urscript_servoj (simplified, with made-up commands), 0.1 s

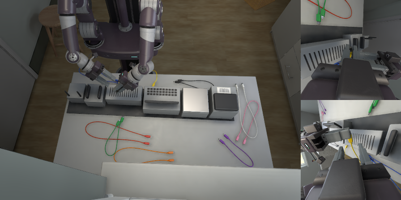R joints 0 -7 29 117 70 49 -61, 389 -31 185, 24 71 -67, 23 -71 -67, 46. L joints -4 5 23 111 73 46 -61, 435 8 171, 24 -71 -66, -23 -71 67, 11. Torso joints 621. Base. Camera 918 227 1139, -41 -4 -91, -4 100 -2
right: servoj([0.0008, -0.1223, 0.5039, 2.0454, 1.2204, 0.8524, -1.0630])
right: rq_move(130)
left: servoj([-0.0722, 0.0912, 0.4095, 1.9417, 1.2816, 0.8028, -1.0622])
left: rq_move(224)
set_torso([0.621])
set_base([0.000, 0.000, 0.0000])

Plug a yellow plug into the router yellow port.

left: rq_move(254)
set_base([0.000, 0.000, -0.0001])
